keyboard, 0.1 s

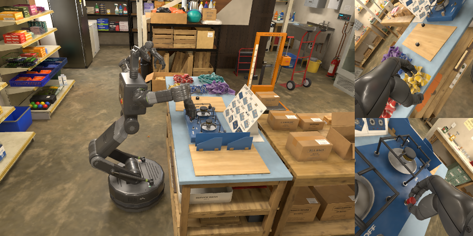R 131 879 1575, -1 100 0, 36 0 -93, 12, tips 15 33 123, 23 61 125, 5 60 124, -10 43 56, -22 42 51. L -147 719 2229, 0 100 0, -94 0 35, 53, tips 15 -13 124, 24 -81 125, 6 -81 125, -10 -40 66, -22 -39 59. Base. Camera 962, 2 49 87, 100 -3 0

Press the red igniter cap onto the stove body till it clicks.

R> x12
